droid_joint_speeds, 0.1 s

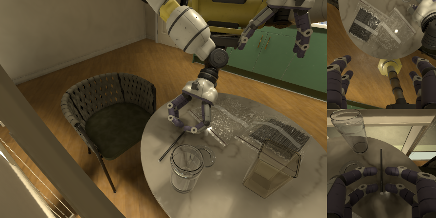R joints 110 6 -126 94 -118 70 27, 869 -76 41, 67 -22 -71, -32 -95 0, 22, tips 29 -24 210, 29 23 210, -29 23 211, -29 -23 211. L joints 122 39 -93 113 -61 97 -15, 531 210 333, 0 0 -100, 0 -100 0, 202, tips 29 117 235, 29 -117 235, -29 -117 235, -29 117 235. Torso joints 513. Camera 1365 -20 573, -73 -22 -65, -30 95 3

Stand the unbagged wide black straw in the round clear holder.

[-0.05, -0.01, -0.02, -0.01, -0.06, -0.01, 0.04, 0.93, 0.000, 0.015, 0.001, 0.000, -0.013, 0.000, 0.000, -0.013, 0.000, 0.000, 0.014, 0.000, 0.00, 0.00, 0.00, 0.01, 0.00, 0.00, 0.01, 0.00, 0.000, 0.000, 0.000, 0.000, 0.000, 0.000, 0.000, 0.000, 0.000, 0.000, 0.000, 0.000, 0.000]
